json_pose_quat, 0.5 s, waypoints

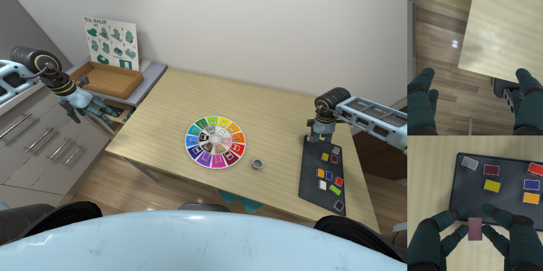R 458 -496 87, -10 -41 -91, -97 25 -1, 17, tips 19 -17 131, 19 17 131, -19 18 132, -19 -18 132. L 439 443 195, 0 0 -100, 0 -100 0, 112, tips 19 66 131, 19 -66 131, -19 -66 131, -19 66 131. Base. Camera 122 4 613, 52 3 -85, 5 -100 0
{"right": {"position": [0.458, -0.496, 0.087], "rotation": [0.169, 0.597, -0.772, 0.135], "gripper": 0.017, "thumb": [0.019, -0.017, 0.131], "index": [0.019, 0.017, 0.131], "middle": [-0.019, 0.018, 0.132], "ring": [-0.019, -0.018, 0.132]}, "left": {"position": [0.439, 0.443, 0.195], "rotation": [0.000, -1.000, 0.000, 0.001], "gripper": 0.112, "thumb": [0.019, 0.066, 0.131], "index": [0.019, -0.066, 0.131], "middle": [-0.019, -0.066, 0.131], "ring": [-0.019, 0.066, 0.131]}, "base": [0.000, 0.000, 0.000]}

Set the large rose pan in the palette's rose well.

{"right": {"position": [0.459, -0.367, 0.093], "rotation": [0.169, 0.611, -0.762, 0.134], "gripper": 0.018, "middle": [-0.019, 0.015, 0.131], "ring": [-0.019, -0.014, 0.131]}}
